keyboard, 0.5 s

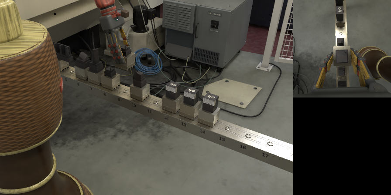R -91 598 1233, 30 93 -19, -55 1 -84, 55. Base. Camera 1378, 0 55 84, 100 0 0

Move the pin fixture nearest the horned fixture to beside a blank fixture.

> d90 r18 s56 x11
